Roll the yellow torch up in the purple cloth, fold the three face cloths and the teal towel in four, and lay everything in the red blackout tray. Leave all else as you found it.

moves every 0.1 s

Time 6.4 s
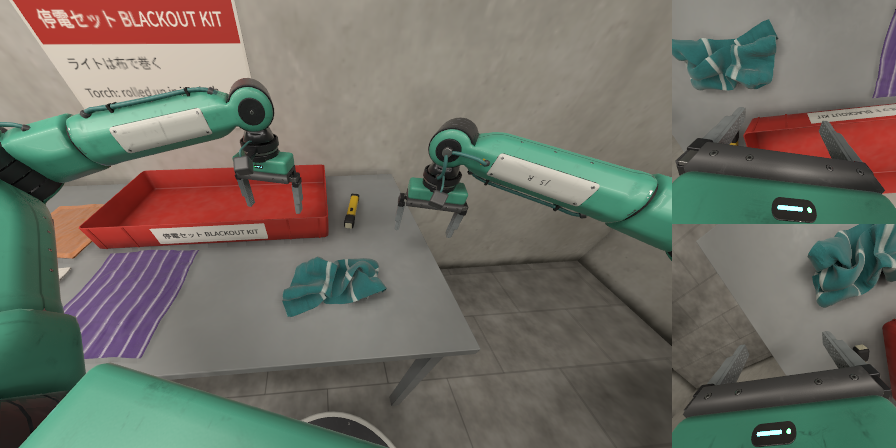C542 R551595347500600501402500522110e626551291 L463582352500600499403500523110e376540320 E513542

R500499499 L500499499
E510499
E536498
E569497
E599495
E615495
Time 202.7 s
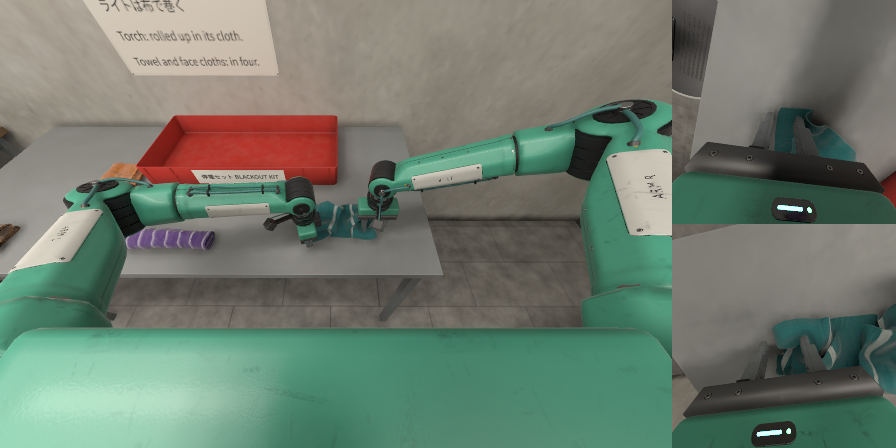C556 R528651348500600500400500500046e606553322 L477656339500600502474498597029e388586316 E500555

R499507496
R499505497
R500503498
hold
hold
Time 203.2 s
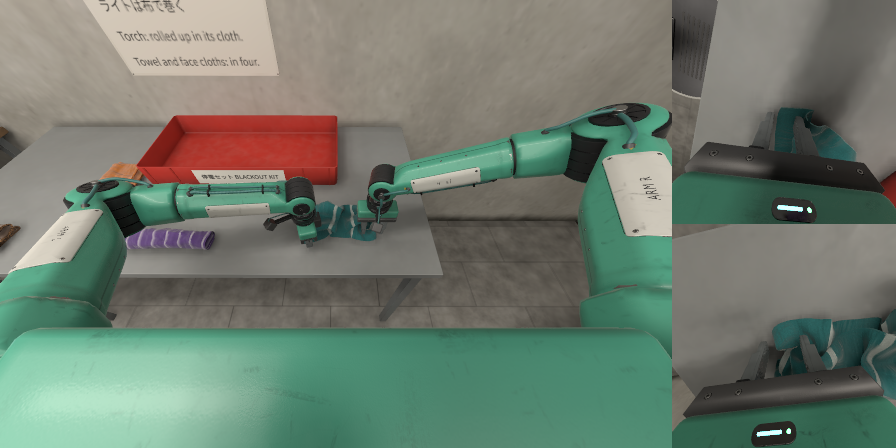C556 R528653348500600500400500500046e606554322 L477656339500600502474498597030e388586316 E500555

R500502498500500500497 L499502499500500500497
L500502499500500500496
R500502498500500499497
L500502498499500500497
R501502499499500499497
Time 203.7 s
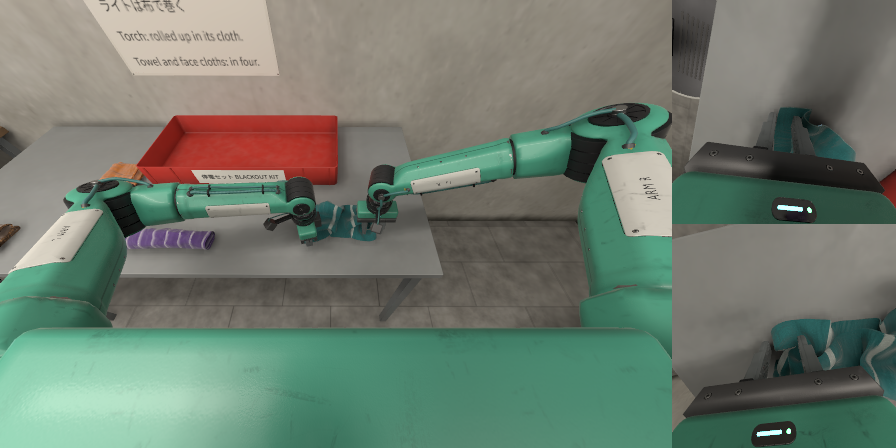C556 R528653347500600501400500500037e606554322 L477656340500600503474497597023e388586316 E500555

L500502498499500500497
R501502499500500500497
L499502498500500500497
R501501498500500499497
hold
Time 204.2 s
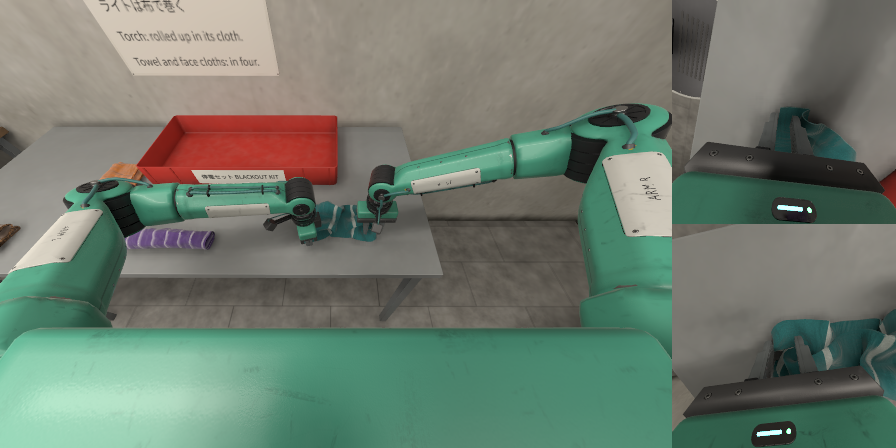C556 R528653347499600501400499500032e606554322 L477656340500600503474497597019e388586316 E500555

R501501499499500499497
hold
R501501499500500500497
hold
R501501499500500499497
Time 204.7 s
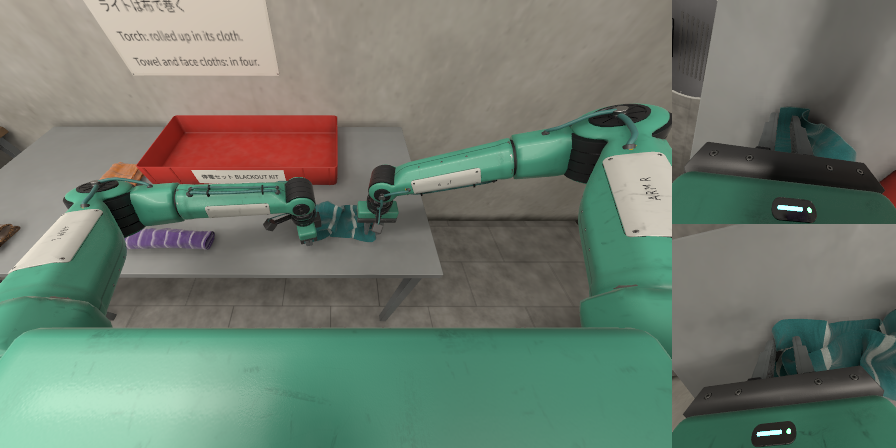C556 R528653347499600500400499500023e607554322 L477656339500600503474497597019e388586316 E500555

Re495499502
R500501500500500499497
hold
R501501499500500500497
hold
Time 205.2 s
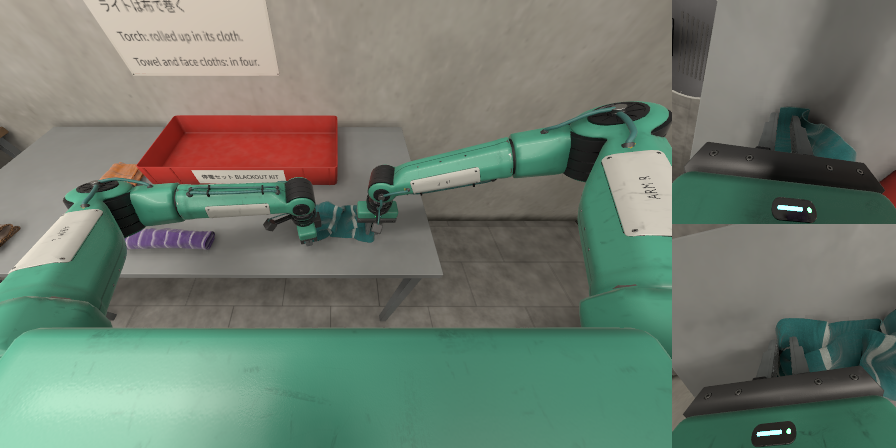C556 R528654347499600500400499499018e606554323 L477656339500600503474497597019e388586316 E500555

R501501499500500500497
hold
R500501499500501499497
hold
R500501499500500500497
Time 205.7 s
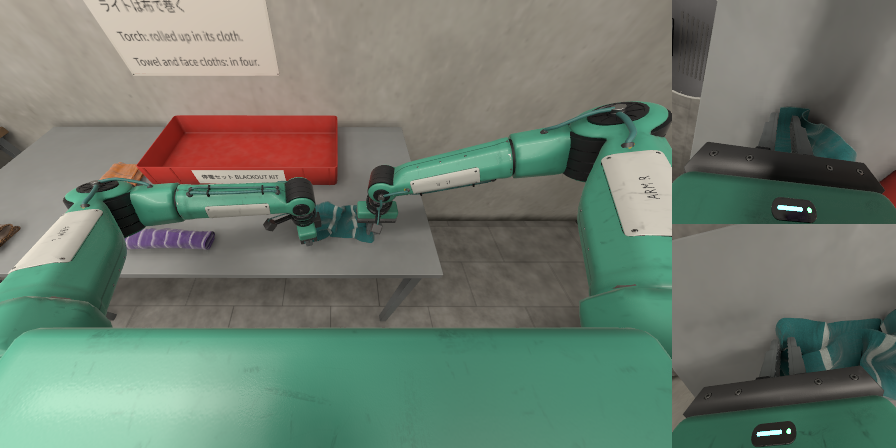C556 R528654347500600501400500500008e606554323 L477656339500600503474497597019e388586316 E500555

hold
R501501499499500499497
hold
hold
R500501499500500500500
hold
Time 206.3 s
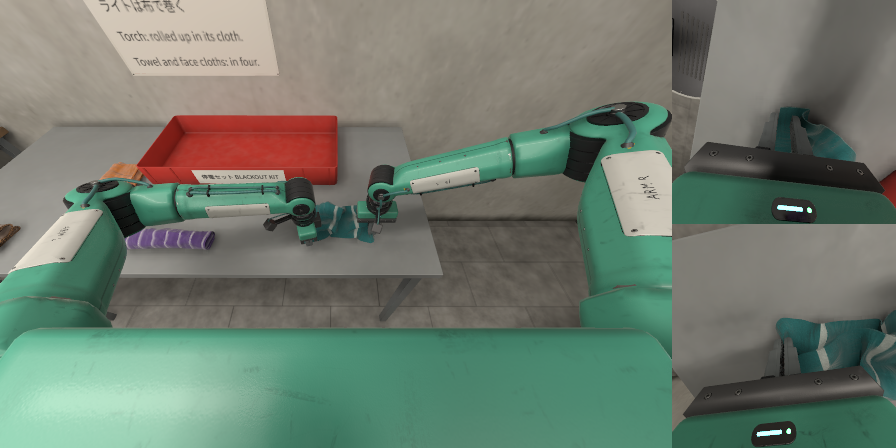C556 R528654347500600500400500500003e606554323 L477656339500600503474497597019e388586316 E500555

R500501499500500500496
hold
hold
R501500499500500500505 L499501499499500500496
hold
L499501499500500500496
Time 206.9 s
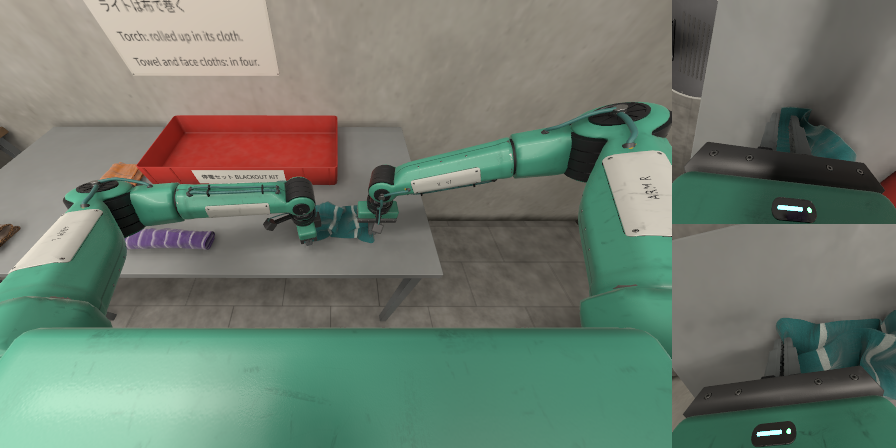C556 R528654347499600500400499499003e606554322 L477656339500600502474498597016e388586316 E500555

R500500499500500499505
L500501499500499500497
hold
L499501499499500501497
hold
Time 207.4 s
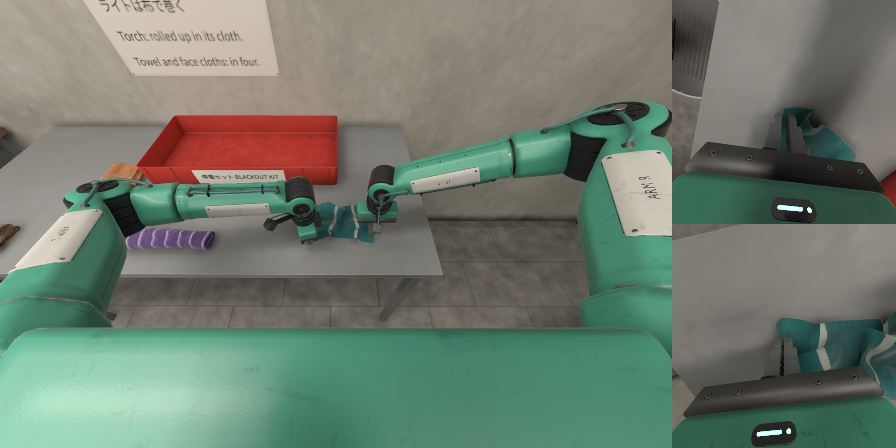C556 R528654347500600500400500499003e606554323 L477656339499600502474498596008e388586316 E500555

R500501500 L499502499500500500497
hold
L499502499500500500497
hold
hold
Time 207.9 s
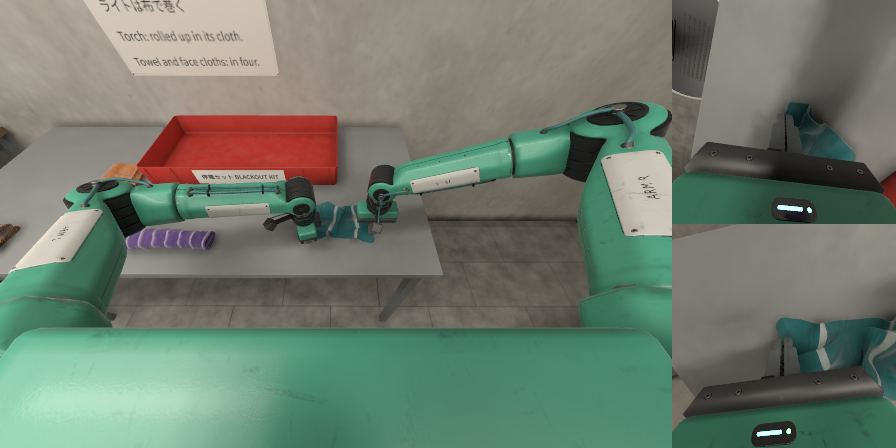C556 R528654347500600500400500499003e606554323 L477656339499600502474498597001e388586316 E500555

R500500499
hold
R500495500 L499495501e500494502
R500487502 L497487503500501500500
R499478504 L496476506500502500500
R499471505 L495469507499503500500
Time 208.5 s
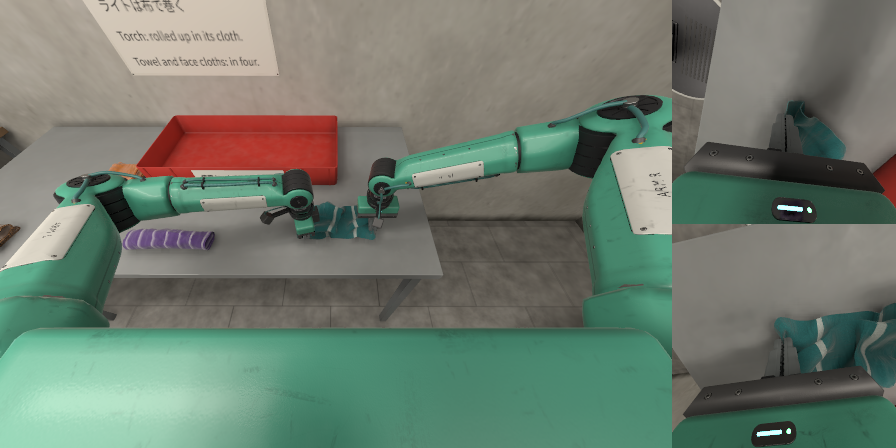C556 R528648348500600500400500499003e606551322 L476650341499600502476498597001e387582316 E500555

R499468506 L495465509499504500500
R498467506 L494464509499504500500
R497468507 L493465510499503500500
R496469509e496483500 L492466511499503500500
R494470511 L491467512500503500500
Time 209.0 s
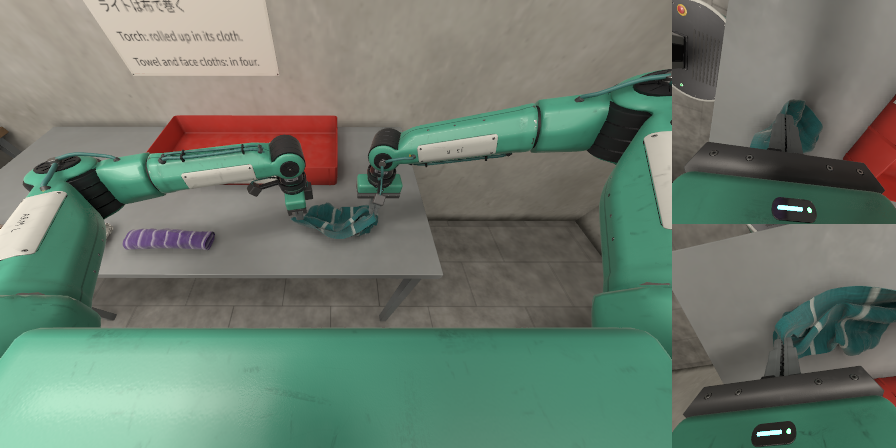C556 R526631353500600500400500500003e607543321 L472632347500600500482500598001e384573317 E500555

R493470512 L490467514500503500500
R492471512 L489468515500504500500e497482501
R491472513 L489469516500504500500e497480501
R490473513 L489470516500503500500
R490472514 L488470516500503500500
